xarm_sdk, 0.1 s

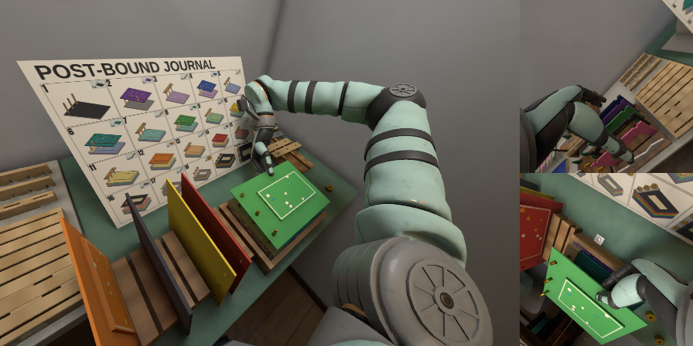R 394 -349 103, -95 29 -14, 17 9 -98, 0, tips 13 35 104, 16 46 106, 3 45 104. L 430 270 233, 0 0 -100, -100 0 0, 81, tips 13 10 103, 18 -89 104, 3 -90 105. Base. Head -44 32. Camera 223 -63 411, 41 -59 -69, -66 -72 22
right.set_servo_cartesian([393.7, -348.9, 103.5, -98.3, -7.6, 74.3])
right.set_gripper_position(0)
right.move_thumb(13.5, 35.4, 103.7)
right.move_index(16.3, 45.7, 105.6)
right.move_middle(3.1, 44.6, 104.5)
left.set_servo_cartesian([430.4, 270.0, 233.4, 180.0, -0.1, -90.0])
left.set_gripper_position(850)
left.move_thumb(12.7, 10.3, 103.3)
left.move_index(17.8, -89.0, 104.3)
left.move_middle(3.4, -89.5, 105.2)
base.move(0.0, 0.0, 0.0)
head.move(-44.2, 31.5)

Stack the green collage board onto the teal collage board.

right.set_servo_cartesian([394.1, -348.5, 101.0, -98.3, -7.6, 74.3])
right.move_thumb(16.2, 55.9, 93.8)
right.move_index(16.4, 32.9, 100.3)
right.move_middle(3.4, 37.6, 100.6)
left.set_servo_cartesian([430.5, 270.0, 233.4, 180.0, -0.1, -90.0])
base.move(0.1, 0.1, 0.0)
